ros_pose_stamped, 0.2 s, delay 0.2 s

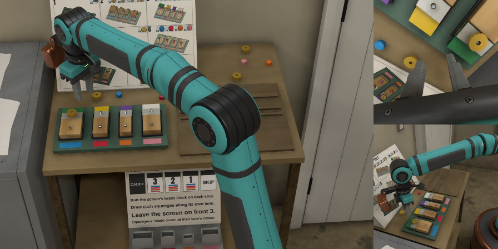R 765 269 67, 0 0 -100, -52 86 0, 34. Camera -591 485 1211, 68 -26 -69, -37 -93 -1
pose: {position: {x: 0.7654, y: 0.2688, z: 0.0668}, orientation: {x: -0.268, y: 0.963, z: 0.001, w: 0.001}}
gripper: {position: 0.0341}

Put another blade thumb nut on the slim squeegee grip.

pose: {position: {x: 0.7822, y: 0.2505, z: 0.0607}, orientation: {x: -0.654, y: 0.756, z: -0.001, w: -0.001}}
